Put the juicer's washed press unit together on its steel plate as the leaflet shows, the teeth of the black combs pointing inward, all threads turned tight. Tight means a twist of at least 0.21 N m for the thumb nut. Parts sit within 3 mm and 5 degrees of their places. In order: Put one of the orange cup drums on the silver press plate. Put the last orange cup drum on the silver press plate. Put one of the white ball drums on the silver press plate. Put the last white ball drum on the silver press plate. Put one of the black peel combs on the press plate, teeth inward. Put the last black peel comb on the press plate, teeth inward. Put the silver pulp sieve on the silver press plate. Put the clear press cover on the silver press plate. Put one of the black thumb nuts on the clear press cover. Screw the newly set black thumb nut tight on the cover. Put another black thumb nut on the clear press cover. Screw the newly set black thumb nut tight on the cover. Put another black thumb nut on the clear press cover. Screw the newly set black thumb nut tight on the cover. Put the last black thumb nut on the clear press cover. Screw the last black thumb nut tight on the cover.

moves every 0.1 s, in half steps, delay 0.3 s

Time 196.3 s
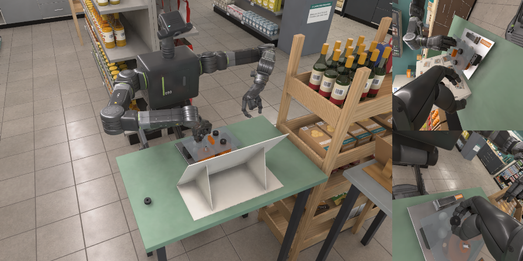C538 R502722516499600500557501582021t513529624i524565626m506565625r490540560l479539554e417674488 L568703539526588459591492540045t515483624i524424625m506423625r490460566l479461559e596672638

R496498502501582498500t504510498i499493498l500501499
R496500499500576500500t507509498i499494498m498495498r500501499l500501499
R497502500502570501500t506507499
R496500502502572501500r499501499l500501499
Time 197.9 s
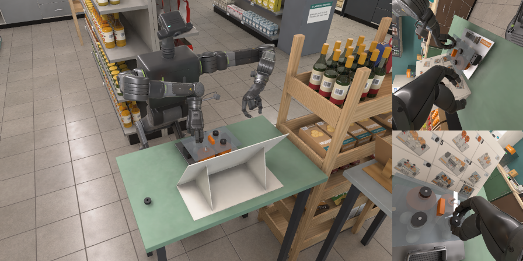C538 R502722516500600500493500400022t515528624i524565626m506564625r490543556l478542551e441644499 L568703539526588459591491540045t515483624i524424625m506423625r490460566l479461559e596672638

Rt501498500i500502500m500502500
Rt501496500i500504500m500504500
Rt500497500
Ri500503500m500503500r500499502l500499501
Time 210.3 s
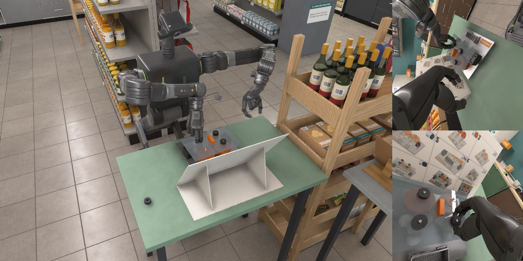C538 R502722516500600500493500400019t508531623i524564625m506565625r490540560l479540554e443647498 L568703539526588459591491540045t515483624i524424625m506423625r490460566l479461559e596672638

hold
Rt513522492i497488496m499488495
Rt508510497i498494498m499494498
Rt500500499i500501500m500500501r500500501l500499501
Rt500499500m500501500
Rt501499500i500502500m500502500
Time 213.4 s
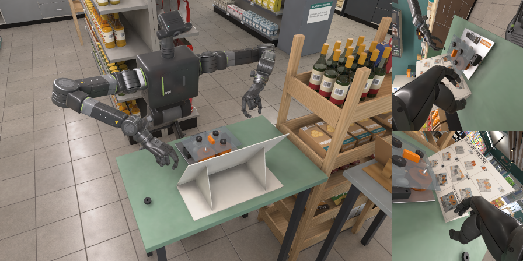C538 R467720469516598486594480470044t515518624i524576625m507576625r490540566l478539559e367655508 L567703539526588459591491540045t515483624i524424625m506423625r490460566l479461559e596672638

R456510438507448515500e528554466
R451512429508438516500 Le500496500
R452512427505436516500
R451510424503436517500
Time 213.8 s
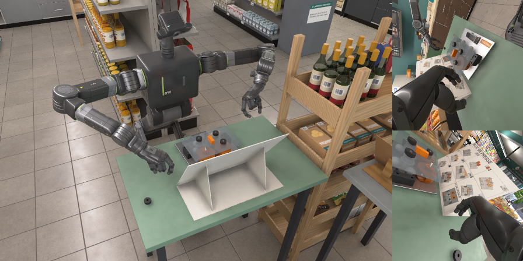C538 R461722460514599492599486493044t515518624i524576625m507576625r490540566l478539559e369665504 L567703539526587459591491540045t515483624i524424625m506423625r490460566l479461559e596672638

R458518439501448516500
R473526463501466513500
R485526484500482507500
R491514496
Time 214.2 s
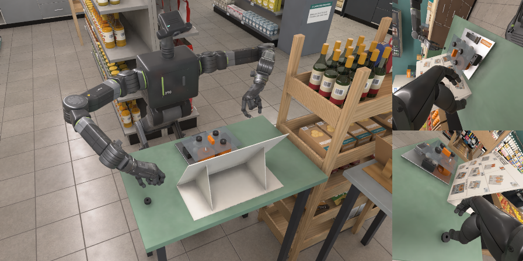C538 R451725446504600500593496536044t515518624i524576625m507576625r490540566l478539559e385669494 L567703539526588459591491540045t515483624i524424625m506423625r490460566l479461559e595672638

R496502499
hold
hold
hold
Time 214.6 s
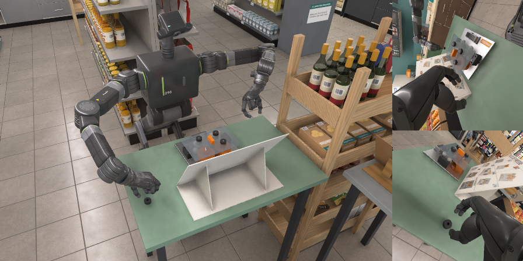C538 R448729442501600501589499546044t515518624i524576625m507576625r490540566l478539559e390671492 L567703539526588459591491540045t515483624i524424625m506423625r490460566l479461559e595672638

hold
hold
R500498503
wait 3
R499514502t500501500
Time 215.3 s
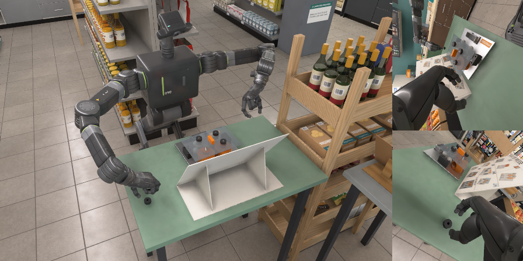C538 R449729442500600500589500546044t515518624i524576625m507576625r490540566l478539559e390671492 L567703539526588459591491540045t515483624i524424625m506423625r490460566l479461559e596672638

R499532502t501508500i500496500m499497500r500500499l500500499
R499546502t500502500i500498500m500498500r499500500l501500500
R499548502t500504500i500498500m500498500
R499540502t501512498i499494499m500493499r500500498l500500498
R499528502t500503500i500495500m500496500r500500501l500500501e506504499
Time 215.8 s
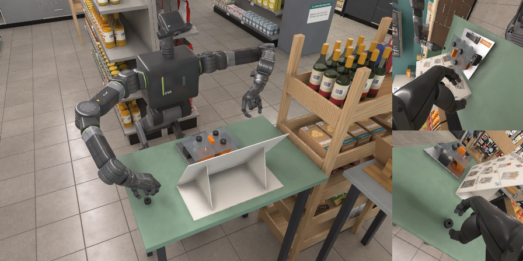C538 R448734442500600500589500546038t515521624i524574625m506575625r490540565l478539559e391673492 L567703539526588459591491540045t515483624i524424625m506423625r490460566l479461559e596672638

R499514502t500502501m500496501r500500501l500500501e503500500
Rt499495502i501502501m500497501
Rm500496500
Rt500508498i500495499m500496498r500500499l500500499
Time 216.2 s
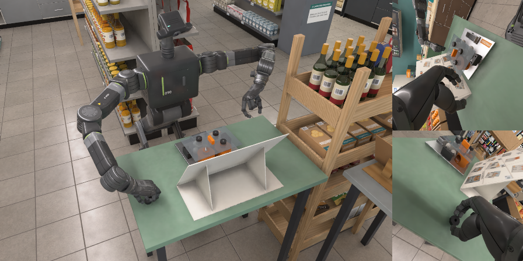C538 R448742442500600500589500546027t516528623i523569625m506570625r490540565l479539559e392676492 L567703538526588459591491540045t515483624i524424625m506423625r490460566l479461559e595672638

Rt502521494i499488497m500492497r500500497l500500497
Rt500503500i500495500m500499501r501500500l501500500
Rt500504499i499499500m500496499l501500500
R502486504499498502500t501512496i499495498m499492497r500501498l500500499
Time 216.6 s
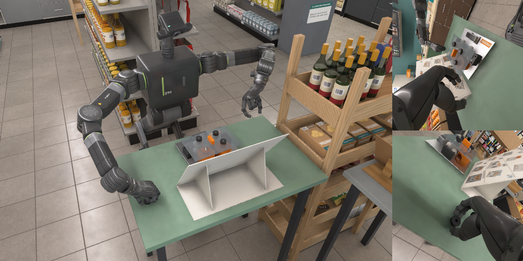C538 R448742442500600500589500546024t515528624i524568625m506566625r490540566l478539559e392676492 L567703539526588459591491540045t515483624i524424625m506423625r490460566l479461559e596672638

R506464509499494502500t501518494i499493497m499491496r500500497l500500497
R527444527500476500500t501515495i499494498m500493497
R554440555500452500500t501515496i499492499m500492498r500500497l501501498
R580442576500430500500t501517495i499491498m500491497l501501498e557470487
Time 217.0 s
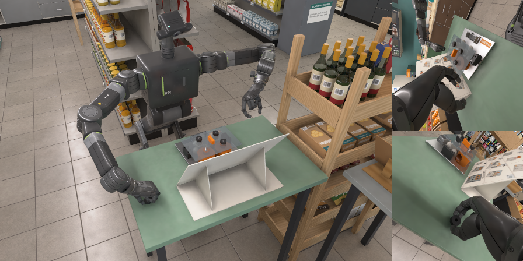C538 R449740442500600500588500547022t515529624i524567625m506565625r490540564l479539558e391674492 L567703538526588459591491540045t515483624i524424625m506423625r490460566l479461559e596672638

R592444588500420500500r500500497l501501498e573470485
R595446590500414500500t501516496i499492498r500500497l500500498e587472487
R596450593500414500500t500514496i499493498m500493497l500500498e597474490
R596454593500414500500t500513497i499494499r499501497l500500498e608474495
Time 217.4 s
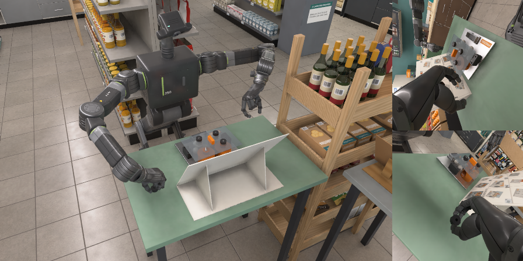C538 R460729453500600499566500575021t515530624i524567625m506565625r491540561l479540555e401669490 L567703539526588459591491540045t515483624i524424625m506423625r490460566l479461559e595672638

R596458593500412500500t500511497i499495499m500495498l500501498e614476504
R596466593502412501500t500510497i499496499e625482512
R599470595502412501500t500509498i499497499m500496499r500501499e629486523
R597472594500414500500t500508498r500502499l500501499e630486533
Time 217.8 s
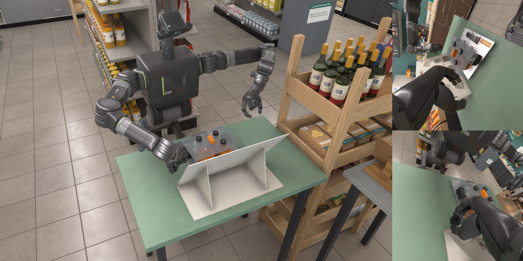C538 R480719472500600499511501599021t515529624i524566625m506565625r490541557l479540552e421663489 L568703539526588459591491540045t515483624i524424625m506423625r490460566l479461559e595672638

R592476590501416498500t500507498e627486544
R576486576501428498500
R551502552500450500500
R526512529500472500500t500509498m500495498
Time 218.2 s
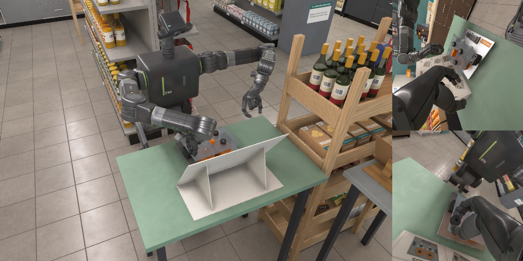C538 R500714491500600499451501587022t515529624i523567625m506565625r490542556l478542551e447660496 L568703539526588459591491540045t515483624i524424625m506423625r490460566l479461559e595672638

R507514510t500510498i500496499m500494498
R499510502t500511497i500495499
hold
hold
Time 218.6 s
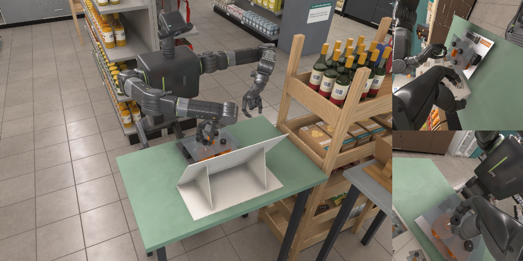C538 R510714501500600500426500568022t515529624i523567625m506565625r490543556l478542551e457661500 L568703539526588459591491540045t515483624i524424625m506423625r490460566l479461559e596672638

Rt500509498
Ri499496499
Rt500508498
Ri499497499m500495498
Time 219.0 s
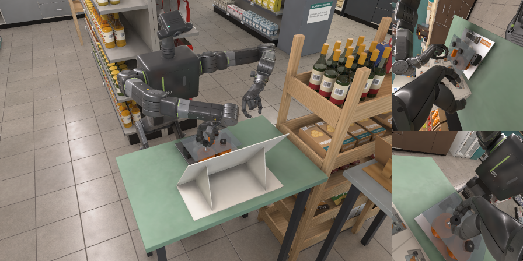C538 R510716500500600500427500568022t515529624i524567625m506565625r490543556l478542551e457662500 L568703539526588459591491540045t515483624i524424625m506423625r490460566l479461559e595672638

hold
R496498499t500508498
hold
hold
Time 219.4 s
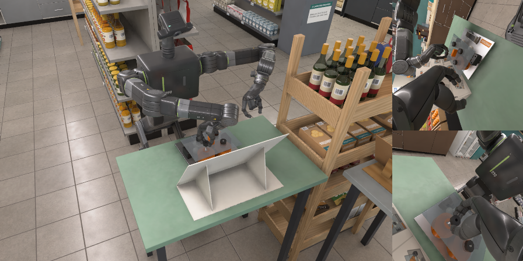C538 R510716500500600500427500568022t515529624i524567625m506565625r490543556l478542551e457662500 L568703539526588459591491540045t515483624i524424625m506423625r490460566l479461559e596672638

Rt500509498
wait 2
R498504503
R499510504
R499514504
R499516502
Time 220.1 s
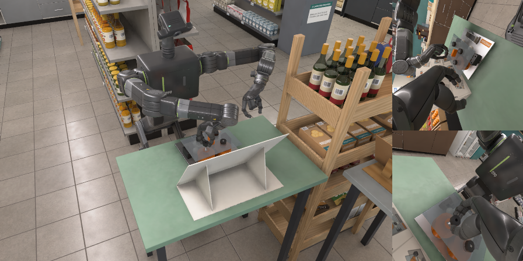C538 R510716500500600500427500568022t515529624i523567625m506565625r490543556l478542551e457662500 L568703539526588459591491540045t515483624i524424625m506423625r490460566l479461559e596672638

R497518500
R497516500500504500500t500511497i500496499m500494497e502502501
R497510500500526500500t500517495i499493498m499491496l500500501
R497502500500554500500
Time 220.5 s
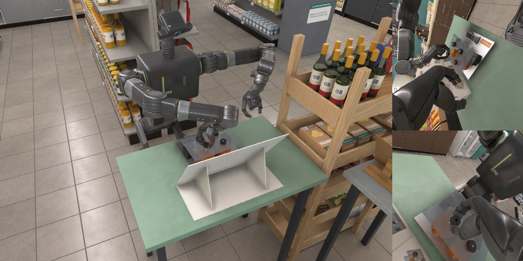C538 R510719501500600500427500568022t515529624i523567625m506565625r490543556l478542551e457664500 L568703539526588459591491540045t515483624i524424625m506423625r490460566l479461559e596672638

R496498499498586499500t501519494i499493498e446502473
R494498501498608499500i499492498m500491496
R494496501501622498500t502519494l501500500e398492463
R494496501501626498500t503519494m500490496
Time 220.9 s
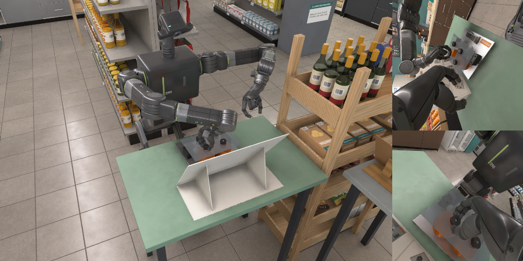C538 R510721500500600500440500580021t514529624i523566625m506564624r490543556l478542551e455665498 L568703539526588459591492540045t515483624i524424625m506423625r490460566l479461559e596672638

R494496501501626498500e384470479
R494496501501624498500
R496496502500624497500e402442505
R496498502498618499500t504517495i499493499
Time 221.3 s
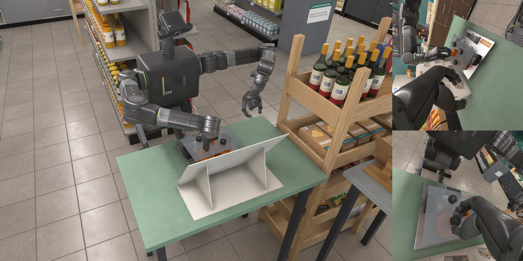C538 R510721500499600499526501597021t513529624i524565625m506564624r490543556l478542551e430662490 L568703539526588459591491540045t515483624i524424625m506423625r490460566l479461559e596672638

R496496505498610499500e464396536
R498498506500602500500m500491497e511364560
R498498506500586500500t503516495i499494498m500492497
R496496505498558499500t503515496i499495499
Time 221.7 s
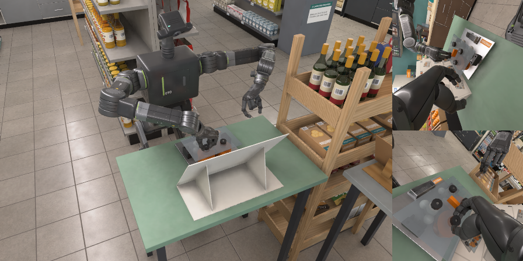C538 R510721500499600500590501544021t514529624i524566625m506564624r490543556l478542551e415647493 L567703539526588459591491540045t515483624i524424625m506423625r490460566l479461559e595672638

R496496502498536499500i499496499m500493498
R496498502497528500500t504514497e546446552
R496498502499526502500t505513497i500496499e536462539
R496498502499524502500t504512497m500494497e524478525
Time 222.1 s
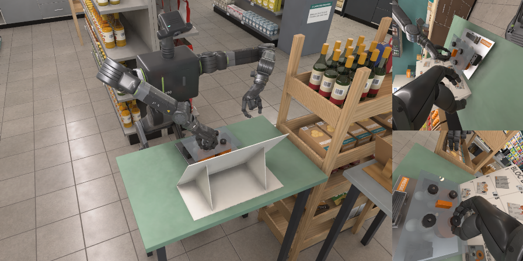C538 R510721501500600501600500493021t513529624i523565625m506564625r490543556l478542551e424625507 L568703539526588459591491540045t515483624i524424625m506423625r490460566l479461559e595672638

R496498502499522502500t504511497i500496499m500494498e515486516
R496498505499522502500t503510498i499497499e511490513
R498498503499524502500
R498498503497526500500i499496499
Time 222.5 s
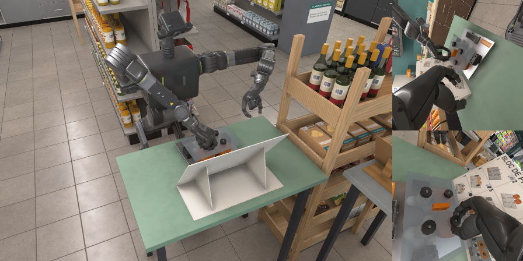C538 R510721500500600501597500475021t514529624i524566625m506565625r490543556l478542551e429620513 L568703539526588459591491540045t515483624i524424625m506423625r490460566l479461559e595672638

R498498503497540500500
R498498503499566502500
R500498503500590500500t503509498e533520489
R500498503497608500500t503508498e546546472
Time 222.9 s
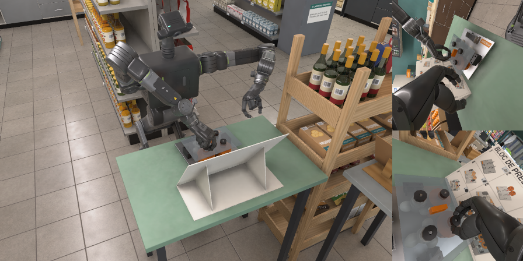C538 R509721500500600501592501461022t514529625i523566625m506565625r490543556l478542551e429620513 L568703539526588459591491540045t515483624i524424625m506423625r490460566l479461559e596672638

R500498503497614500500t502507498i500497499m500495498e552572456
R500498503499600502500t501503500i500499500m500498500e554580457
R500498503499576502500t501500500i500501500m500501500e545574466
R499496502499526502500t500499500i500502500m500502500
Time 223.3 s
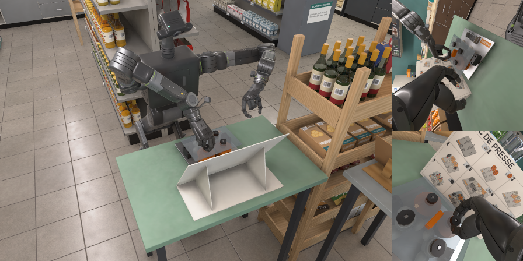C538 R509721501500600501547501412022t515529625i524566625m506565625r490543556l478542551e435629506 L568703539526588459591491540045t515483624i524424625m506423625r490460566l479461559e595672638

R499498502499474502500t501499500i500502500m500502500
R497498500499426502500t501498500i500503500m500502500
R496498499500400500500t501495500i500505500m500504500r500500501l500500501
R496496499500390500500i500503500m500504500r500500503l500498503e399522473
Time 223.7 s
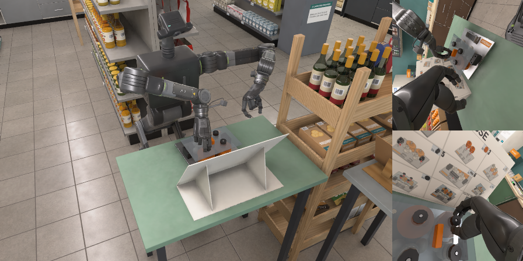C538 R510721501500600501511501401025t514527625i524568625m506567625r490543556l478542551e438639501 L568703539526588459591492540045t515483624i524424625m506423625r490460566l479461559e596672638

R496494499500390497500i500501500r500499504l501497504
R497494500500402497500i500499500m500501500r500498506l500499504e426516490
R497492498500416500500r500499504l500500502
R498490499500426500500m500499500r500500503l500500502
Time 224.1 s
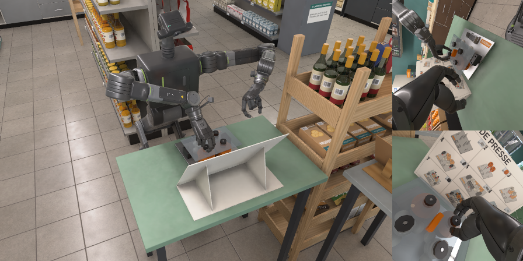C538 R510721501499600501571501430034t515523625i524572625m506571625r490543558l478541553e420643495 L567703539526588459591491540045t515483624i524424625m506423625r490460566l479461559e596672638

R498490499500430497500r500500502
R498494499500432497500t500501500r500500502l500500502e475568477
R498494499498432499500r500500502e483598470
R497498498500426500500r500500502l500500502e496614472
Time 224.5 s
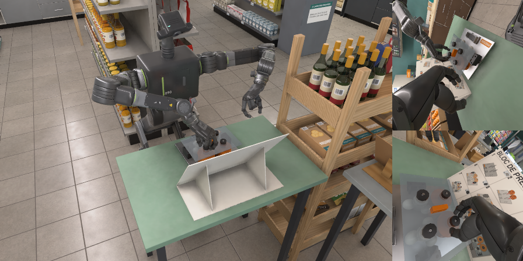C538 R509720501499600500598501481034t515522625i524571625m506571626r490541563l478540557e411647494 L568703539526588459591492540045t515483624i524424625m506423625r490460566l479461559e596672638

R497500498500414500500r500499501e521616478
R498498499500402500500r500499501
R499498502500390500500l501499501
R499498502498386499500
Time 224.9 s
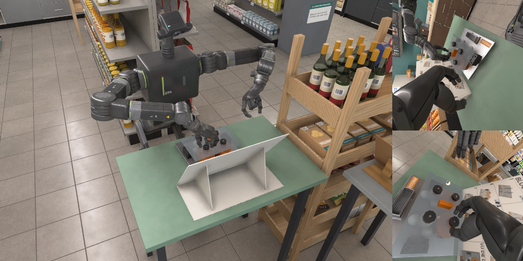C538 R510719500500600500596500529033t515523625i524571625m506571626r490541565l478540559e411667489 L567703539526588459591491540045t515483624i524424625m506423625r490460566l479461559e596672638

R499502502500386500500
R499506502500386500500t500504500i500498500m500497500e611498517
R499508502498384499500t500507500i500495500m500495500
R498506499497388500500m500495500e606484531
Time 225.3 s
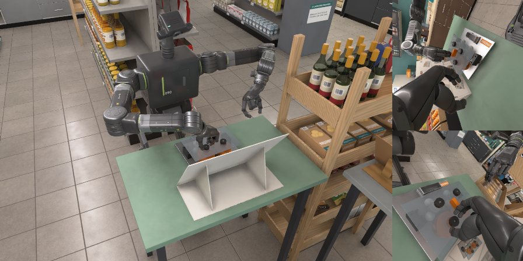C538 R510719500500600500549500587033t515523625i524571625m506571626r490540566l479539560e428677489 L568703539526588459591491540045t515483624i524424625m506423625r490460566l479461559e596672638

R497506500497404500500t500501500i500495500m500495500e587478530
R499500502497432500500t500504499i499500500m500499500e559470524
R497498500497484500500t500510497i499497499m500497498r500500498l500500498
R494500498499538502500t501516495i499494498m500496497r500500497l501500497
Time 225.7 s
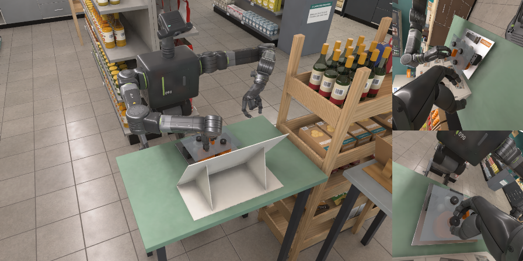C538 R510721500501600501474499597024t515527625i524567625m506566626r490540566l479539560e447674494 L568703539526588459591491540045t515483624i524424625m506423625r490460566l479461559e595672638

R494500498499584502500m500495498e432504475
R493498500499612502500t502516495i499493498m500494498r500500497l501501497
R494496501498624499500t504518495i499492498m500493498r500500497
R494498501498626499500m500492497l500500498
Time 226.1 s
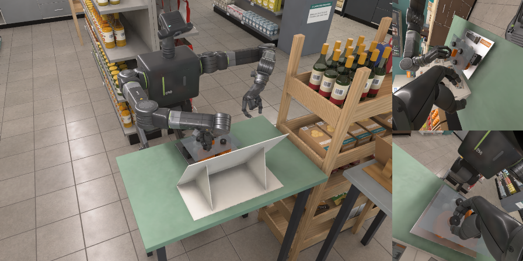C538 R510721500500600500466500594022t514529624i523567625m506565625r490540565l479539558e448673494 L568703539526588459591492540045t515483624i524424625m506423625r490460566l479461559e596672638

R496498502500624500500r500500497l500500498e388482490
R496498502501620498500t505516495m499493498l500500498
R495498504500606497500t505515496r500501497l500501498e422454505
R496498505500592497500t505514496i499493498l500501498
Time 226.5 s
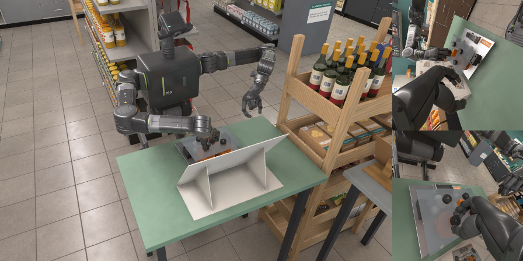C538 R510721500499600499554501584020t513530624i524567625m507565625r490540561l479539555e421672488 L567703539526588459591491540045t515483624i524424625m506423625r490460566l479461559e596672638

R498498503500584500500t505513496m500494498r500501498
R498498503500580500500t505512496l500501499e487430515
R496498505498576499500m500495498r499501499l500501499
R496498505500574497500t504513496e507470508
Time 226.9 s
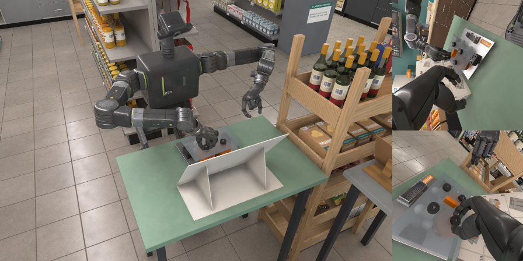C538 R509721500499600500596501529021t514530624i524567625m506565625r490541558l479541552e410663489 L568703539526588459591491540045t515483624i524424625m506423625r490460566l479461559e596672638

R498498506500578500500t504515496i499492498m500494498r499501499e514510495
R498498506500588500500t504517495i499491498m500493498r500501499
R499498504498598499500
R499498504498610499500m500493497r500501499
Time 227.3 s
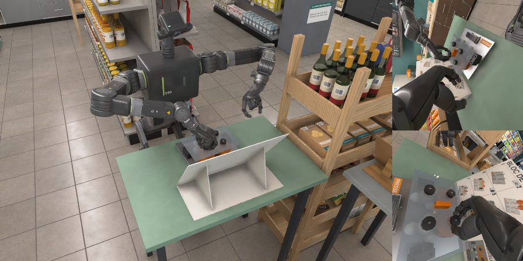C538 R509721500499600500597501477021t515530624i524567625m506565625r490542557l478542551e411656491 L568703539526588459591492540045t515483624i524424625m506423625r490460566l479461559e595672638

R502498504498620499500t504516495e608482512
R502498504500624500500
R500496503499624502500t503512496i499493498m500496498e615492525
R500498503499608502500t501505499i499498500m500498500
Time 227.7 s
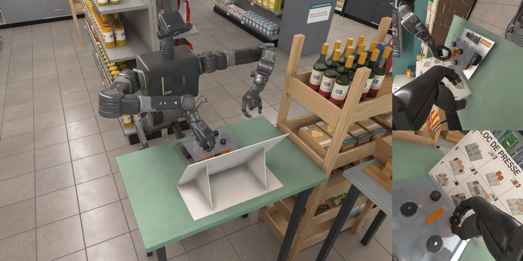C538 R509721501500600501559501420021t515530624i524567625m506564625r490543556l478542551e425655491 L567703539526588459591491540045t515483624i524424625m506423625r490460566l479461559e595672638

R502496501497582500500t501500500i500501500m500501500
R499496502498548499500t501499500i500502500m500501500
Rt501499500i500502500m500502500
Rt501498500i500503500m500502500
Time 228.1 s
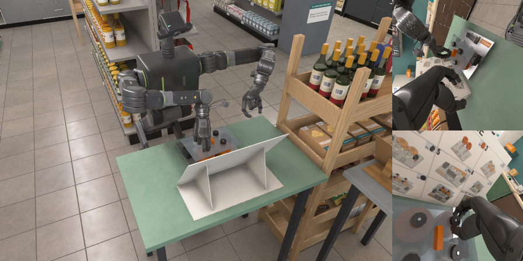C538 R510721501500600501492501400021t514529624i524566625m506565624r490543556l478542551e441654495 L568703539526588459591491540045t515483624i524424625m506423625r490460566l479461559e596672638

Rt501497500i500503500m500503500
Ri500501500
R499498502500496500500t500497500r500499502l500499501
R497498500500486500500t500498500m500501500r500497503l501497503
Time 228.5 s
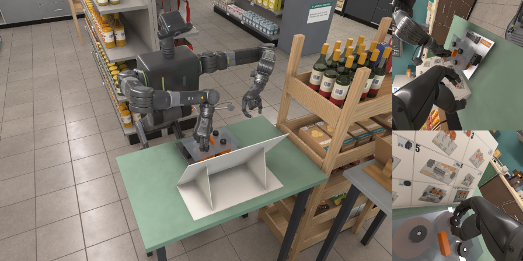C538 R510721501500600500471500404027t514527624i524570625m506568625r490543556l478542551e446655496 L568703539526588459591491540045t515483624i524424625m506423625r490460566l479461559e596672638

R497498500500472500500i500501500m500501500r500498506l500498505
R496498499500454500500r500499504l500499503e470490493
R497498500500430500500l500500502
R497498500500404500500r500500502l501500502
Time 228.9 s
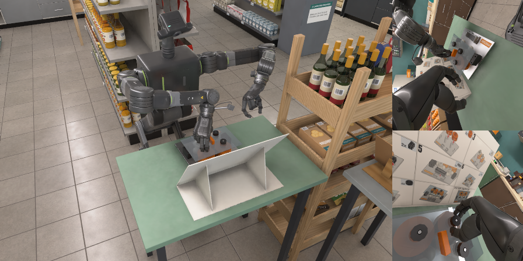C538 R510721501500600500477500403031t515524624i524570625m506570625r490541558l478539553e444655496 L568703539526588459591491540045t515483624i524424625m506423625r490460566l479461559e596672638

R494500501500386500500m500501500e397504479
R494498501501380498500r500500502
R496494499501386498500r500500502l500500502e397516489
R498490499500398497500r500500502e418506497
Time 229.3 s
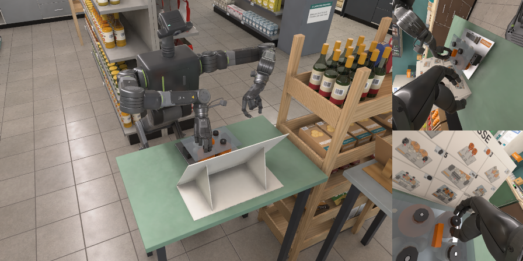C538 R510721501499600500521501402032t515523624i524571625m506570625r490540562l478539556e434654493 L568703539526588459591492540045t515483624i524424625m506423625r490460566l479461559e595671638

R497490500500410497500r500500502l500500502e443498503
R499490502501414498500
R498492499501420498500r500500501
R500490497501424498500
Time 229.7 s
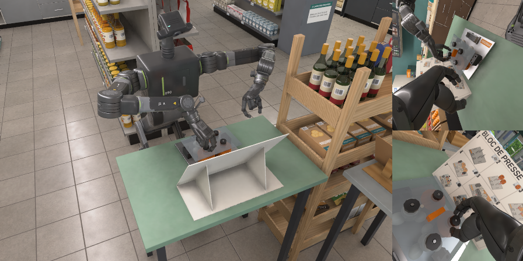C538 R509721501499600500584501446033t515523624i524571625m506571625r490540564l478539558e415656491 L567703539526588459591491540045t515483624i524424625m506423625r490460566l479461559e596672638

R497494498500422500500e499568487
R498496499500416500500e516600485
R497500498501412498500e531610488
R497500498501400498500
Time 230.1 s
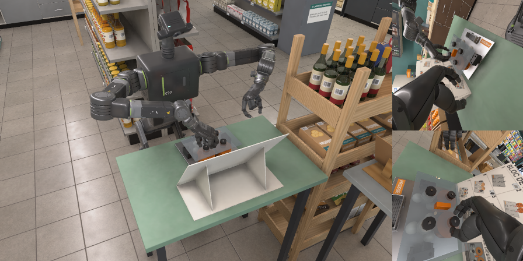C538 R510719501499600500600501506033t515523624i524571625m506571625r490540566l478539560e409663489 L568703539526588459591491540045t515483624i524424625m506423625r490460566l479461559e596672638

R498498499498386499500
R500498503498380499500
R500504503500378500500i500499500e614500514
R499506502500378500500t500504500i500496500m500496500
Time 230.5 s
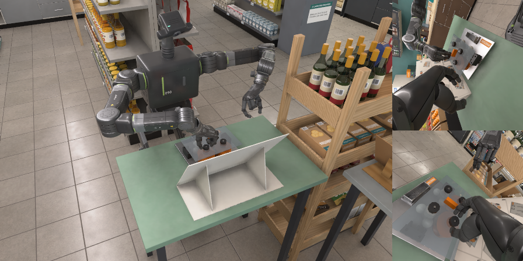C538 R509719500500600500576500565033t515523624i524571625m506571625r490540566l478539560e420679488 L568703539526588459591491540045t515483624i524424625m506423625r490460566l479461559e596672638

R499508502497378500500e615472530
R499506502497392500500t500504500i500495500m500496500e596460531
R498502499497414500500t500501500i500496500m500496500e573460529
R497500498497466500500t500504499i499499500m500499500
